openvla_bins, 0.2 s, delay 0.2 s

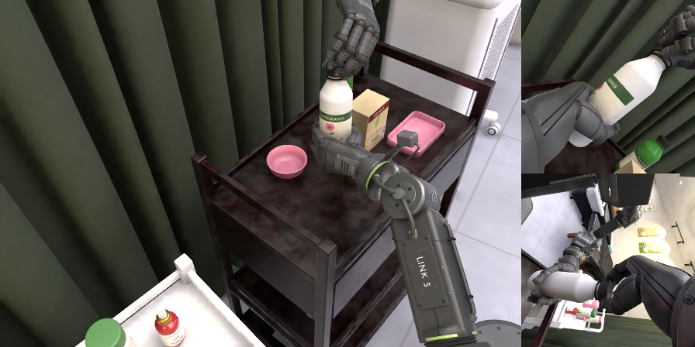R 118 -162 708, -49 84 25, 45 49 -75, 23, tips 7 22 104, 18 58 105, 3 57 105, -11 51 102, -23 53 92. L 127 -87 802, 4 -66 75, 100 -1 -6, 16, tips 13 -23 102, 18 -59 105, 5 -45 103, -10 -58 102, -22 -60 90. Camera 1440, -8 -68 -73

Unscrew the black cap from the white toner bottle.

126 128 127 128 128 128 82 129 127 128 127 130 128 127 129 128 128 130 128 128 130 128 128 128 128 128 128 128 2 128 128 128 128 128 128 128 128 128 128 128 128 128 128 128
